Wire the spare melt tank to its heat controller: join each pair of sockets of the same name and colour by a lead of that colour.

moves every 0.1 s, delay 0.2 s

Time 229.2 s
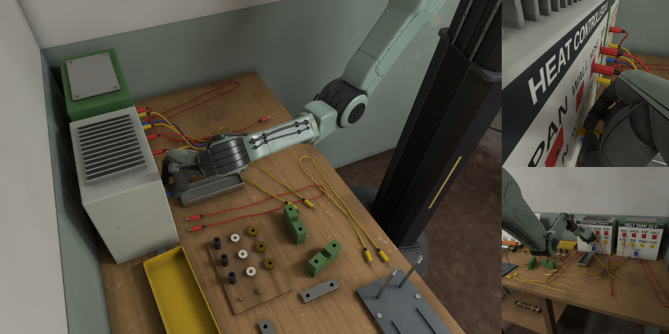C548 R445678394454586481462501593000t518550627i524574631m508554576r486552567e554638430

hold
Rt506519488i503480488m500500499
Rt506515491i503484491m500500498r500501498
Rt504511494i501487493
R499499499t503513492i498485491r500500499
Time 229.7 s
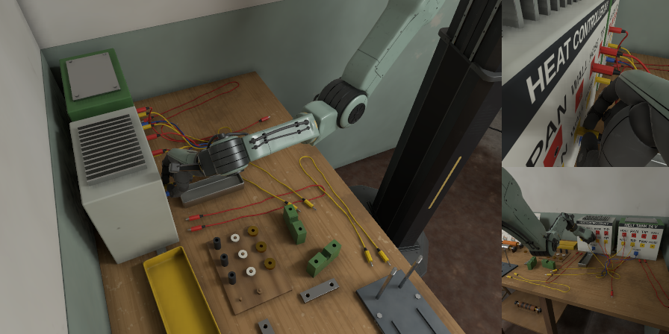C548 R445679394454587481462501593000t520550628i526574631m508554576r486552567e555638430

Rt505516490i501483490m500500501r500500501
Rt506518489i503481489
Rr500500501
Rt506520487i504479487
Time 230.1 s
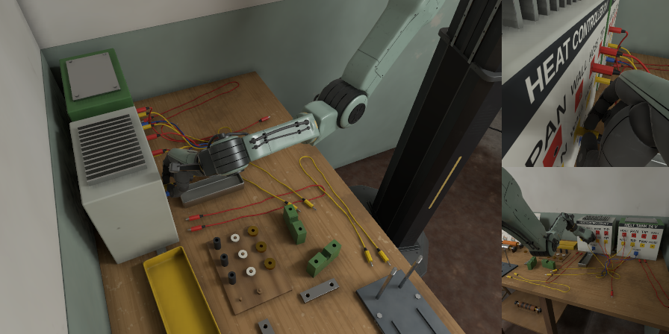C548 R445679394454587481462501593000t519550628i524573631m508554574r486552566e555638430

R501499500t503511494i502489494
R502498500t501500500i501500500
R506492502t500499500
R511484504i500501500
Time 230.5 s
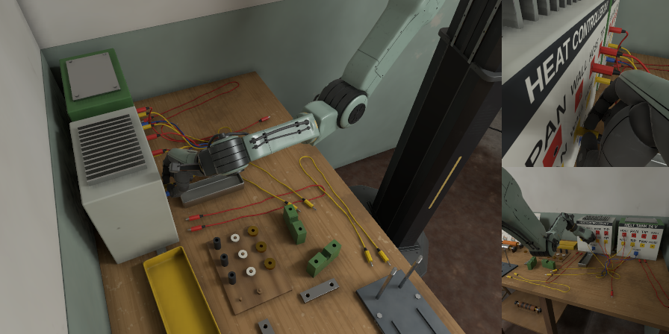C548 R445678394454587480462501592000t519550628i524574631m508554575r486552567e555638430

R519476506
R529472509t501495500i500502500m500499504r500498503
R537474510501498500500t502490501i500504500m500498508r500498506
R540478510501495500500t502490501i499503500m500498509r500499506
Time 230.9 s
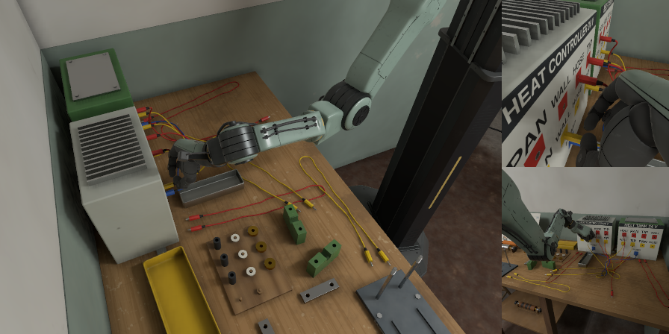C548 R452670396454586480462501592000t520549628i524575631m508554575r486552567e558641432

R537485509500491500500i499500499m500499509r500499507
R528496507500487500500t501497500r500499506
R521505504500483500500i500497500m500500504r500498505
R517508503500482500500r500499503
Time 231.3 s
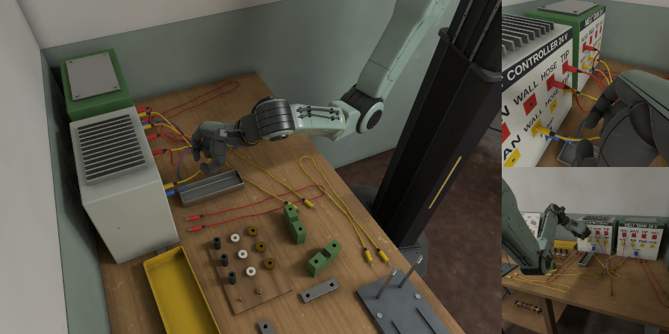C548 R468662399456586475452500588007t522539629i523577631m508552587r486550575e569650438

R516509503500482501500
R516509502499482501500r500500501
R516509502499482500500
R516508502499482500500
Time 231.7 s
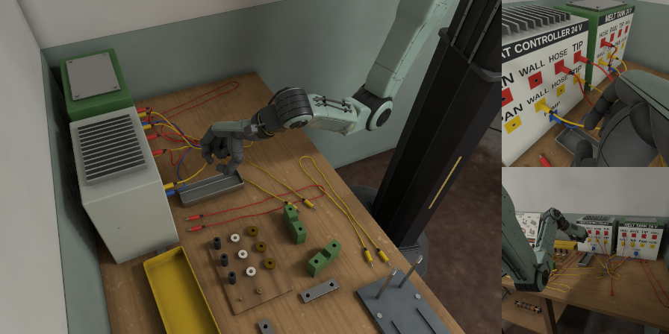C548 R477666400465586463427500569006t522538629i524575631m508552589r486549579e583658451

R516509502499482501500
R516509502499482501500
R516509502499482500500
R515508502499482500500
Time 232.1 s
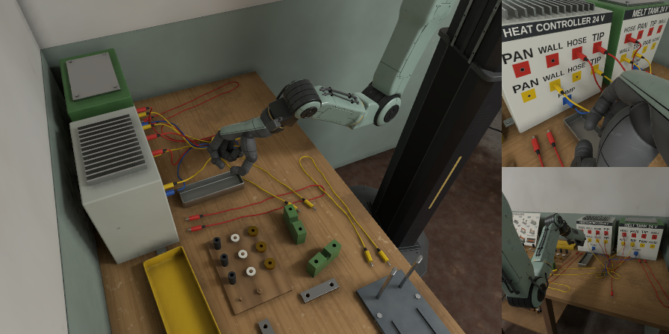C548 R484669401474585455413500549006t522538629i524575631m508552589r486549579e589661458

R515509502499482500500
R516509502500482500500
R516509502499482500500
R516509502499482500500
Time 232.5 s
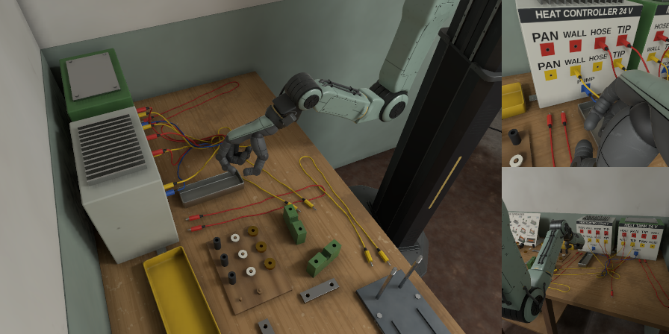C548 R492673401488585448403500523006t522538629i524575631m508552589r486549580e597663464

R516509502499482500500
R515508501499482500500
R515508501499482500500
R515509502499482500500
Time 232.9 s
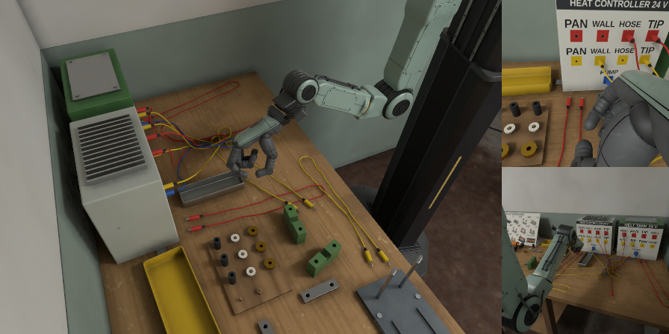C548 R500677402503584446400500495006t522538629i524575631m508552589r486549580e602663468

R516510502500482499500
R518511502500482499500
R520514502499482500500
R524518502499485500500
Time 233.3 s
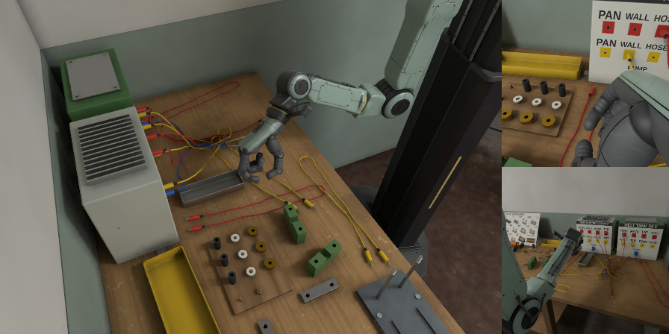C548 R507681402518584449405500467006t522538629i524575631m508552589r486549580e602663469

R524519502500489499500
R518515502500493499500
R511510502500497500500
R505505501500499500500
